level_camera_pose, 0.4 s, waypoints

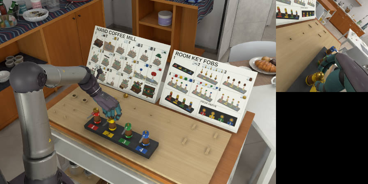R -132 840 910, 0 100 0, 93 0 -37, 29, tips 14 25 124, 24 69 125, 6 69 126, -10 41 66, -21 39 59. Base. Camera 1783, -1 61 79, 100 1 0
R467710478500600500593500463029t500500500i500500500m500500500r500500500l500500500 B500500500

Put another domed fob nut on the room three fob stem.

R467710478500600500593500463038t501495501i500504500m500504500l500500501
